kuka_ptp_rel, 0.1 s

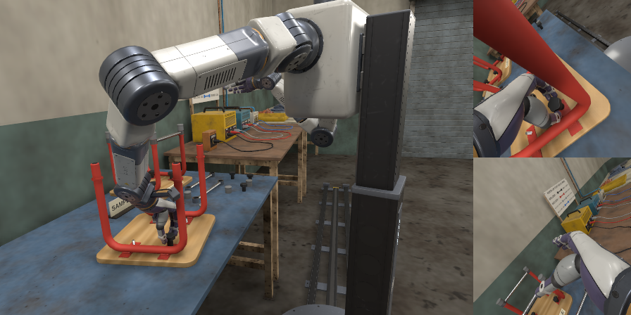R joints 14 23 -10 135 -9 -69 106, 569 -232 1191, 85 46 -25, 50 -86 11, 96, tips 15 -12 123, 21 106 124, 4 106 125, -13 107 122, -28 104 102. L joints 53 72 -101 93 129 -29 -90, 383 342 777, -1 0 -100, -29 96 0, 30, tips 15 -24 124, 24 -69 126, 7 -69 125, -10 -40 66, -21 -39 60. Torso joints 781. Base. Camera -232 844 1201, 56 -79 -25, -82 -57 -4

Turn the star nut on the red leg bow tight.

R: PTP_REL {A1 -0.03, A2 0.00, A3 0.00, A4 0.11, A5 -0.03, A6 -0.06, A7 -0.01}
L: PTP_REL {A1 -0.06, A2 0.07, A3 0.05, A4 0.07, A5 0.00, A6 0.03, A7 -0.04}
L: GRIP(23.8)
L: SET_thumb({thumb_x 0.9, thumb_y 2.1, thumb_z 0.0})
L: SET_index({index_x 0.0, index_y 1.3, index_z 0.0})
L: SET_middle({middle_x 0.0, middle_y 1.2, middle_z 0.0})
